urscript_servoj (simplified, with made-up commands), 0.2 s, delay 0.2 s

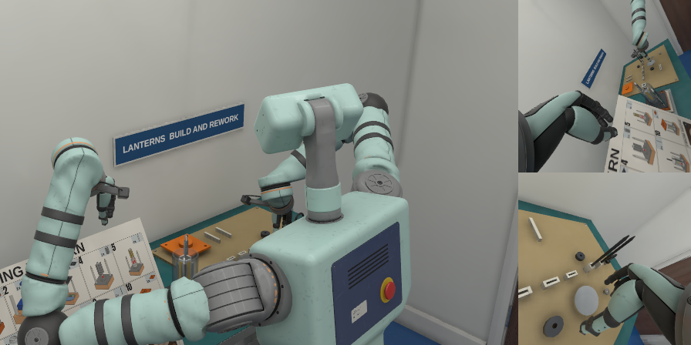R joints 118 81 -131 128 -144 96 -62, 418 -373 72, -1 0 -100, 27 -96 0, 49, tips 13 -3 104, 13 81 106, 5 36 62. L joints 60 52 8 122 139 -132 59, 426 199 324, 10 -14 -99, -58 80 -17, 9, tips 13 -29 105, 18 -50 105, 4 -50 106. Torso joints 202. Base. Camera -573 1013 957, 57 -73 -39, -78 -63 5
right: servoj([2.0571, 1.4149, -2.2824, 2.2403, -2.5203, 1.6784, -1.0840])
right: rq_move(101)
right: set_thumb([0.013, -0.003, 0.104])
right: set_index([0.013, 0.081, 0.106])
right: set_middle([0.005, 0.036, 0.062])
left: servoj([1.0512, 0.9022, 0.1464, 2.1375, 2.4209, -2.3058, 1.0320])
left: rq_move(228)
left: set_thumb([0.013, -0.029, 0.105])
left: set_index([0.018, -0.050, 0.105])
left: set_middle([0.004, -0.050, 0.106])
set_torso([0.202])
set_base([0.000, 0.000, 0.0000])

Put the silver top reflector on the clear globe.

right: servoj([1.9403, 1.3936, -2.2735, 2.1691, -2.5475, 1.6251, -0.9985])
right: rq_move(100)
left: servoj([1.0517, 0.9034, 0.1461, 2.1379, 2.4218, -2.3056, 1.0328])
left: rq_move(229)
set_base([0.000, 0.000, -0.0001])
